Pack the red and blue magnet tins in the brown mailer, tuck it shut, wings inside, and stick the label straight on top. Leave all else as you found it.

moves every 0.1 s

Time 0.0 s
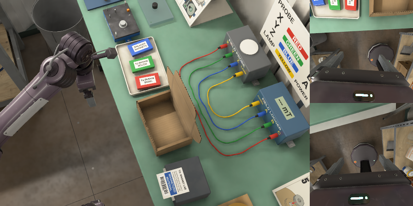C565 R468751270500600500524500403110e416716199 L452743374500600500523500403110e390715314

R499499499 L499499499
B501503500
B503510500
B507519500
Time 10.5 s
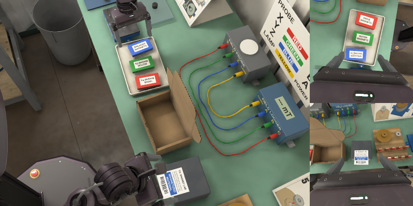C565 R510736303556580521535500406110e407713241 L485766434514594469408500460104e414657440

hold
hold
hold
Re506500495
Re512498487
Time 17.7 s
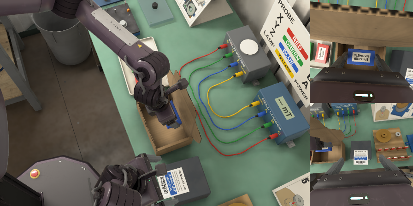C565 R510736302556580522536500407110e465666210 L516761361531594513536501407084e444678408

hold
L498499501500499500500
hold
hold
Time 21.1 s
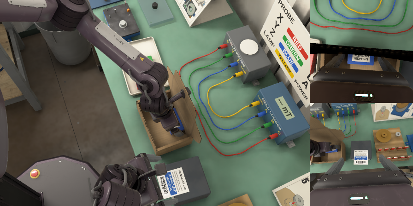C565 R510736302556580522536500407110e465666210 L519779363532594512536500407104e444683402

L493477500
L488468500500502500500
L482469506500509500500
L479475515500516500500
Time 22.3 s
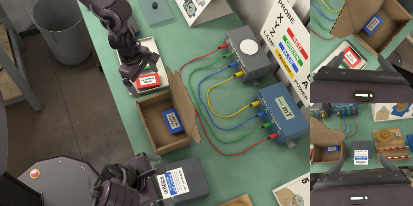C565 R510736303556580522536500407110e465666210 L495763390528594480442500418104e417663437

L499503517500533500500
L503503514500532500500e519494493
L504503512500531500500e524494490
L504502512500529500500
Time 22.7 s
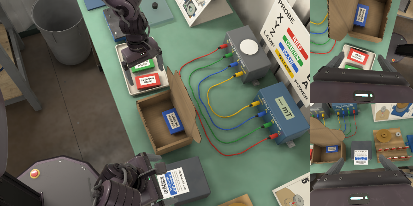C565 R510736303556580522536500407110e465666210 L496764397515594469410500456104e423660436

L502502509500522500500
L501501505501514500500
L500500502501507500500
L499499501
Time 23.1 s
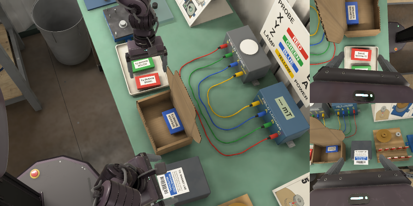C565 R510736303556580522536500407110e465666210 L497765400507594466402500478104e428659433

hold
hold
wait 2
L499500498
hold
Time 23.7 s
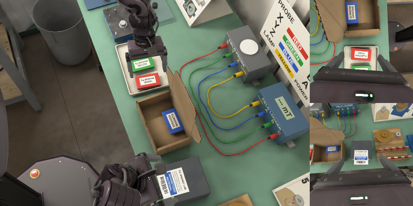C565 R510736303556580522536500407110e465666210 L497765400507594466402500479104e428659433

hold
L498499499
hold
hold
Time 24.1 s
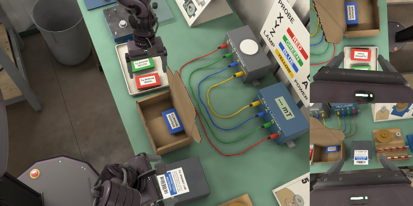C565 R510736303556580522536500407110e465666210 L497765400507594466402500479104e428659433

L499505500
L499511500
L498519499
L499524499500500499500
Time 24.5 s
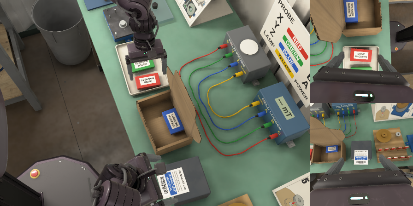C565 R510736303556580522536500407110e465666210 L496770400507594466402500479104e430662431

L499524499
L499518499
L498511499
L499506500
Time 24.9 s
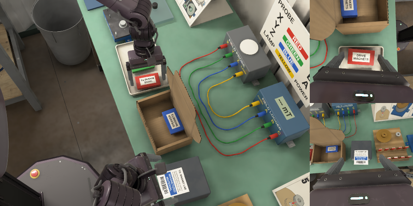C565 R510736303556580522536500407110e465666210 L496779399507594466402500479104e431667428

hold
hold
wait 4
L499498500
hold
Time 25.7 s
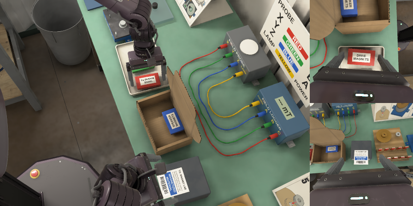C565 R510736303556580522536500407110e465666210 L496780400508594466402500479104e432667428

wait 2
L499499499500500500460
L499499499500500500460
L499499500500500500460
hold
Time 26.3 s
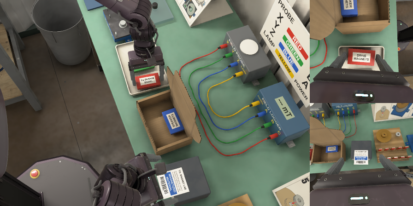C565 R510736303556580522536500407110e465666210 L497780400507594466402500479085e432667428

L498499500500500500460
L498499499500500500490
L499497499500500500490
L499493499500500500490
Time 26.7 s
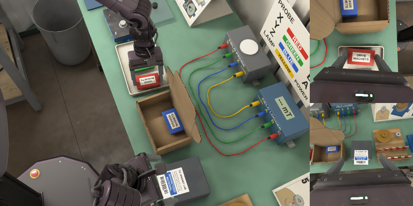C565 R510736303556580522536500407110e465666210 L496779400507594466402500479084e431667428

L500486499500497499500
L500479497500491500500
L499477494500483500500
L500478490500475500500e484494512
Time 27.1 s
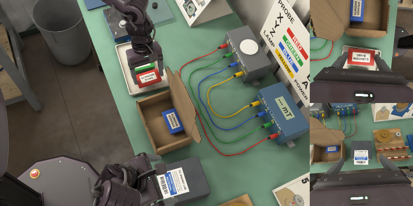C565 R510736303556580522536500407110e465666210 L497771398514594469408500460084e426664432

L500479489500470500500e484496511
L502479489499468500500e485498509
L502482486499467500500e492501504
L503485480500466500500
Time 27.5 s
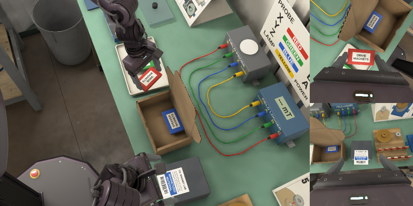C565 R510736303556580522536500407110e465666210 L498762392528594479439500421084e419663437

L504490472500466500500
L507494464500467500500
L508497459499467500500
L508499457499467500500
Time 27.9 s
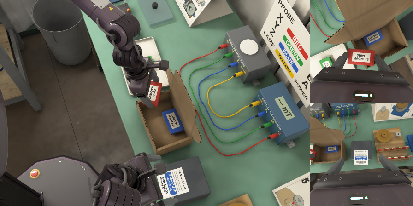C565 R510736303556580522536500407110e465666210 L502761377534594495486500401084e425669431

L507500457500468500500e534520464
L507499459500468500500e534519458
L505498466500473500500e527517460
L502498476500481500500
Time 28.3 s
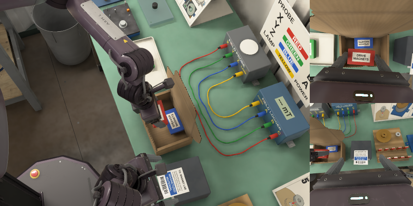C565 R510736302556580522536500407110e465666210 L506761360533594510529500404084e439677415

L500498487500489500500
L499499496
hold
hold
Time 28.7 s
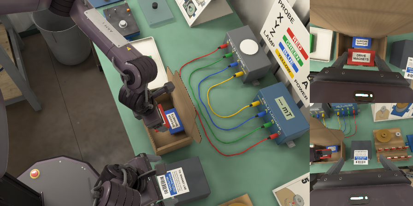C565 R510736302556580522536500407110e465666210 L506761358532594512535500406084e442679410

hold
hold
R499499500500500500460 L499504500500499499500
R499499500500500500460 L499511500
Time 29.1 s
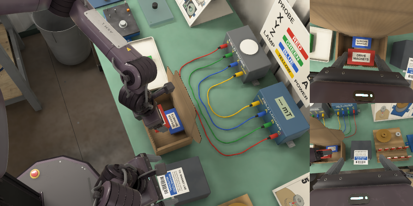C565 R510736302556580522536500407110e465666210 L506762358532594513536500407084e441680410

R498499501500500499460 L498521500
L499528500
L499529501
R499500500500500500460 L500524501e501504493
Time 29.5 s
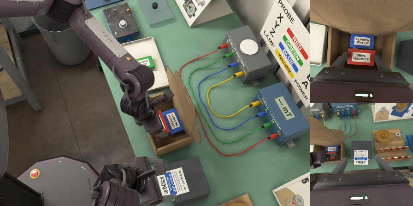C565 R510736303556580522536500407088e465666210 L507773358532594513536500407084e440683408

R499500500500500500460 L500517501
R499499500500500500460 L502510501
R498499500500500500460 L501506501
L500502501500499500500
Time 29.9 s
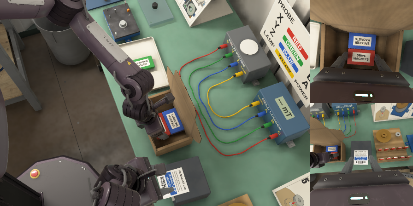C565 R510736302556580522536500407041e465666209 L508780358532594513536500407084e441684406

hold
hold
L499499501
hold
R499499501
hold
hold
L499499501
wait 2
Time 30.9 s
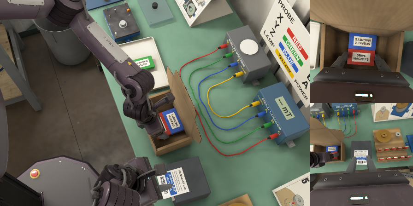C565 R510736302556580522536500407030e465666209 L508780359532594513537500407084e441684406

L499499501500500500514
hold
hold
hold
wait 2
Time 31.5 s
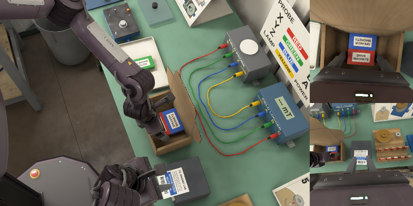C565 R510736302556580522536500407030e465666210 L508780359532594513537500407098e441684406

R500499501500498500500 L498496501
R503500503500493500500 L498491501
R507501506500486500500 L497481502500501500500
R511502508500479500500 L494468503500502500500
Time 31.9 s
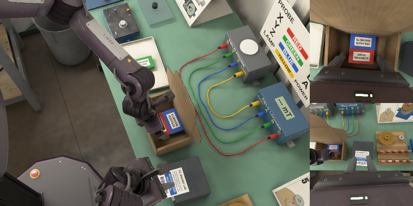C565 R512737304553580528546500411030e464665208 L507775359532594513536500407098e440683408

R515502510500473500500 L491463510500507500500e497484521
R516501512501470499500 L490466520500515501500
R516501512501469499500 L490472530500524501500
R515502512500469500500 L490478538500530501500
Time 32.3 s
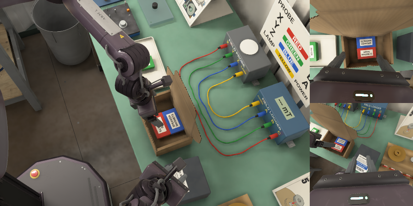C565 R519738308536580549580500440030e465662208 L504760366534594505515500401098e435675421

R514502512500469500500e518497515 L489482541500533501500
R513502511501469500500 L489482541500534501500
R514502509501469500500 L492483538500534501500
R514502508500469500500 L496484534501534500500
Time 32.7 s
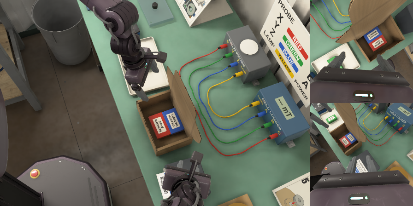C565 R525739313513579560598501478030e473662216 L499754382531594491470500405098e421663436

R514503508500470500500 L501487531501534500500e494483508
R513503508500470500500 L506489527501533501500e504485502
R512504509500475499500 L510490524500533501500e514488496
R512504512500482499500 L511492522500532501500
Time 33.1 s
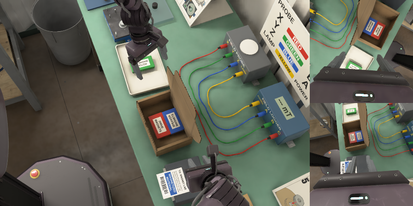C565 R532741318483579559596500527030e485659236 L501748397520595475422500437098e421656438

R509506513500489500500 L512494516501526501500
R507506516 L516497506501518500500
R505508516 L516500498501510500500
R504508516 L513502495
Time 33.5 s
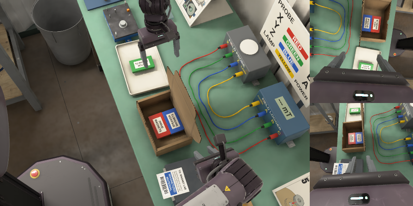C565 R537745325477579557593501537030e489659252 L508747401512595471407500463098e430655433

R503507513 L508502495
R502504509
R500502505
R498500502
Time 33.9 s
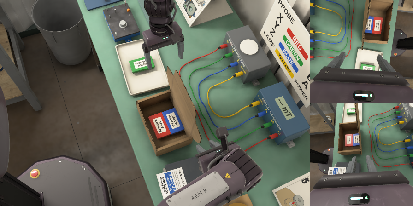C565 R538747330477579557593500537030e489660259 L511748400511595471407500463098e433655431

hold
hold
hold
hold
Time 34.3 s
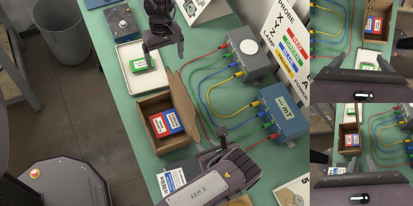C565 R538747330477579557593500537030e489660259 L511748400512595471407500463098e433655431

hold
R496499498 L499499498
hold
hold
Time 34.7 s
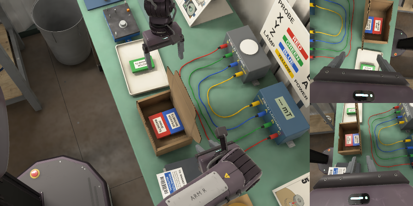C565 R538747330477579557593500537030e489660259 L511748400512595471407500463098e433655431

R497499499
hold
R497500499 L498500499500501500460
R496502501 L499502497500501500460
R496505504 L500504494500500500460
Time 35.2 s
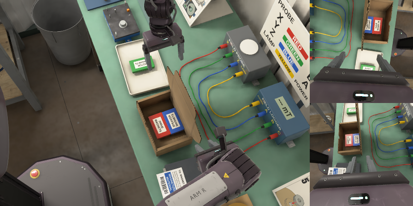C565 R538748331477579557593500537030e489661259 L511748399511595471407500463098e433655430

R494510509 L502509490
R493514512 L503513487500500500460
R493515512 L502514487500501500460
R493513510500500499500 L502512488500501499462
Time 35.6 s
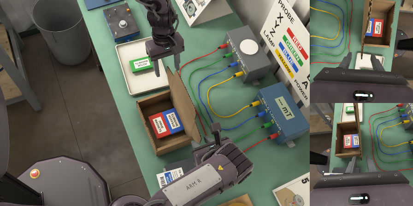C565 R536755336477579557593500537030e488664265 L513754394511595471407500464058e436658427

R495508507 L501509491
R496504503 L500505494
R496501500
hold
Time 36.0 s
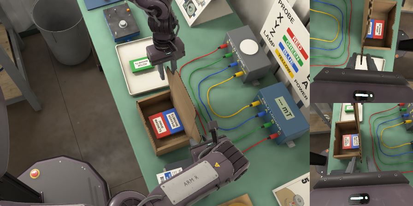C565 R535757338478579557593500537030e488666267 L513757393511595471407500464030e438660426

hold
hold
hold
R497499499500500500470 L499499499500500500470
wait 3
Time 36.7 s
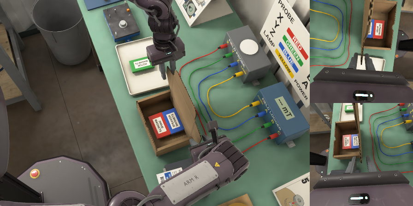C565 R535757338478579557593500537024e488666267 L514757393511595471407500464014e438660426

hold
hold
hold
hold
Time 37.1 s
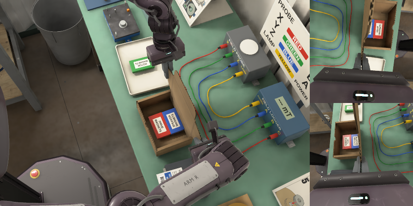C565 R535757338478579557593500537002e488666267 L514757393511595471407500464002e438660426

R497499498500502500500 L497499499500498500500
R495499498500506500500 L496499498500494500500
R493500498500512500500 L495499497500488500500
R490500497501519500500 L493499496500481500500
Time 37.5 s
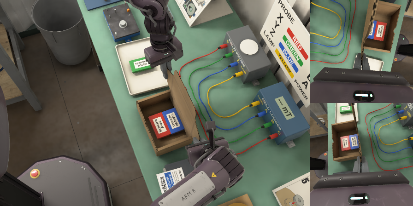C565 R534757338486579559597499523002e487668258 L512757392516595473413501451002e435661428

R489499498501524500500 L492499494500476500500
R489499499501525501500e485515465 L492499494500474501500e492504505
R490499500502526501500e485513473 L493499494499474501500
R491499501502526500500e485513479 L494499493500474501500
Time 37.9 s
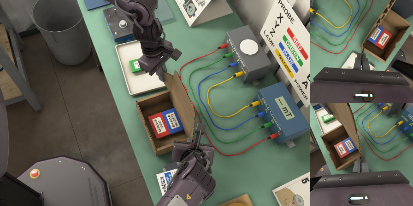C565 R530757337507579560599500489002e481674240 L510756390524595480434501425002e429663431

R491499502501526500500 L495499493500473501500
R491499503501526500500 L495500492499473501500
R491499504501526499500 L495500492499474500500
R492499504502525499500 L495500492500474500500
